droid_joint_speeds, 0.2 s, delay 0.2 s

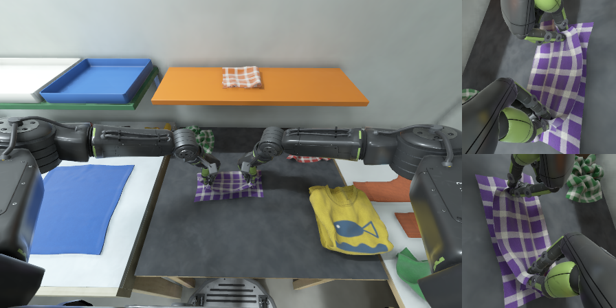R joints 83 29 -106 95 74 -53 24, 468 -65 46, -20 -22 -96, 64 71 -29, 0, tips 15 40 125, 24 50 126, 9 51 126, -10 43 56, -22 41 51. L joints 86 33 -110 100 71 -51 31, 458 95 47, -21 20 -96, -70 65 30, 0, tips 16 -42 125, 25 -53 126, 4 -49 126, -10 -43 56, -22 -42 51. Torso joints 462. Base. Camera 102 2 608, 66 1 -75, 2 -100 0

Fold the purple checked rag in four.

[-0.01, 0.00, 0.01, -0.03, 0.07, 0.00, -0.07, 1.00, 0.000, 0.000, 0.000, 0.000, 0.000, 0.000, 0.000, 0.000, 0.000, 0.000, 0.000, 0.000, 0.000, 0.000, 0.000, 0.00, 0.00, 0.00, 0.00, 0.00, 0.00, 0.00, 1.00, 0.000, 0.000, 0.000, 0.000, 0.000, 0.000, 0.000, 0.000, 0.000, 0.000, 0.000, 0.000, 0.000, 0.000, 0.000, 0.000, 0.000, 0.000, 0.00]
